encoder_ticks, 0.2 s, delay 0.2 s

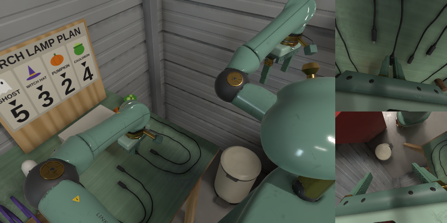R joints 114 -23 65 108 6 151 26, 405 -402 1113, 0 0 -100, 0 100 0, 110. L joints 114 21 -110 91 118 -88 113, 563 97 899, 16 6 -99, -32 95 0, 11. Torso joints 243. Base. Camera 102 265 1551, 59 -41 -69, -58 -81 -2
3345,1782,2789,3273,2119,3767,2344,110,3348,2290,797,3082,3385,1044,3334,11,243,0,0,2048

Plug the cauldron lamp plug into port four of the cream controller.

3345,1782,2789,3274,2118,3766,2344,110,3311,2273,827,2878,3410,1016,3176,0,243,0,0,2048
